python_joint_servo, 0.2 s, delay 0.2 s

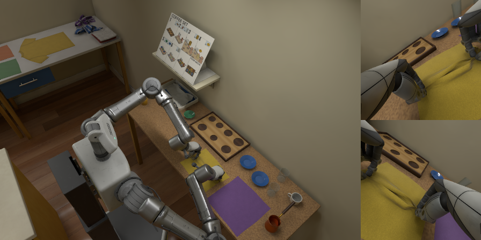R joints 30 66 -44 139 33 -80 74, 535 -259 20, 0 7 -100, 100 -2 -1, 0, tips 17 42 133, 18 58 134, 7 48 67, -11 46 61. L joints 105 24 -101 103 -121 64 -68, 542 -85 22, 0 -7 -100, -100 5 0, 0, tips 17 -41 133, 18 -57 133, 7 -48 68, -12 -47 60. Torso joints 652. Base. Camera -71 -760 1360, 40 54 -74, 79 -61 -1
right.servo_j([0.523, 1.147, -0.775, 2.418, 0.576, -1.402, 1.294])
right.gripper.move(0.000)
right.move_thumb(0.017, 0.042, 0.133)
right.move_index(0.018, 0.058, 0.134)
right.move_middle(0.007, 0.048, 0.067)
right.move_ring(-0.011, 0.046, 0.061)
left.servo_j([1.831, 0.427, -1.769, 1.798, -2.106, 1.120, -1.186])
left.gripper.move(0.000)
left.move_thumb(0.017, -0.041, 0.133)
left.move_index(0.018, -0.057, 0.133)
left.move_middle(0.007, -0.048, 0.068)
left.move_ring(-0.012, -0.047, 0.060)
torso.move(0.652)
base.move(0.000, 0.000, 0.000)

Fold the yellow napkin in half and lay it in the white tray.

right.servo_j([0.534, 1.152, -0.767, 2.425, 0.593, -1.412, 1.294])
right.move_thumb(0.018, 0.054, 0.129)
right.move_index(0.019, 0.047, 0.130)
right.move_ring(-0.011, 0.046, 0.060)
left.servo_j([1.841, 0.436, -1.763, 1.801, -2.092, 1.122, -1.196])
left.move_thumb(0.017, -0.051, 0.130)
left.move_index(0.019, -0.049, 0.131)
